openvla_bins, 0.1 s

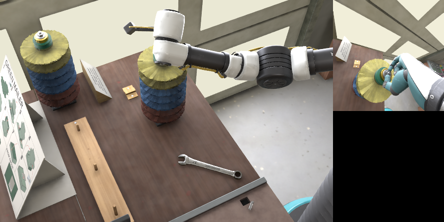R -10 -183 1276, 0 59 81, -1 -81 59, 5, tips 18 32 106, 18 60 109, 7 44 64, -10 41 57, -21 40 52. Base. Camera 1242, 0 -59 -81

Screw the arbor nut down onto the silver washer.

128 128 128 128 127 126 0 128 127 128 128 130 129 128 128 128 128 128 128 128 128 128 128 128 128
